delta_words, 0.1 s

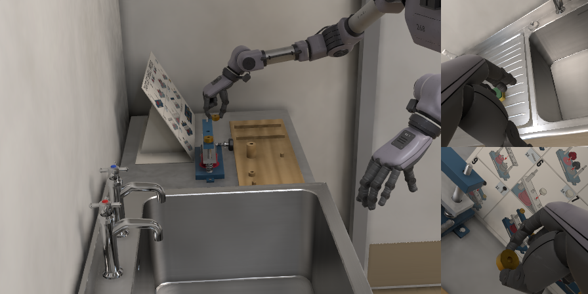R -43 833 2192, -2 100 0, -97 -2 -25, 12, tips 15 28 124, 22 65 125, 5 45 63, -12 43 56, -28 40 51. L 318 630 1197, 0 100 0, 92 0 38, 96, tips 15 12 123, 26 -105 124, 5 -106 125, -16 -106 122, -40 -102 103. Base. Camera 923, -1 40 92, 100 3 0

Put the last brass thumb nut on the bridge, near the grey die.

R left 9 up 34 near 43 ccw 2 close 12t502511498i499490497m500500500r500500500l500500500 L right 0 tipaway 0 B500500500
